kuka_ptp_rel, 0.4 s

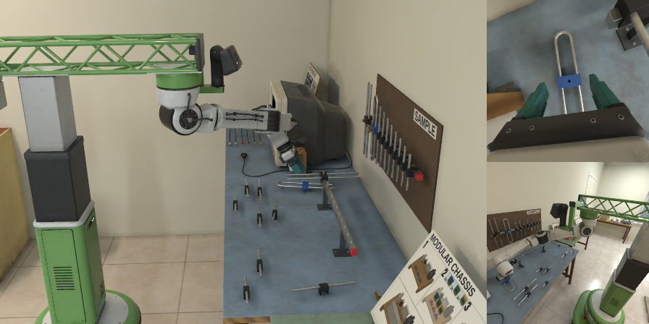R joints -32 77 -102 45 -125 75 98, 779 501 80, 53 -9 -84, -16 -99 1, 76. Torso joints 474. Base. Camera 540 -1680 978, -1 93 -36, 100 0 -2

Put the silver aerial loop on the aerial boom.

PTP_REL {A1 -0.75, A2 -0.80, A3 -0.03, A4 -1.59, A5 -0.36, A6 -0.76, A7 0.13}
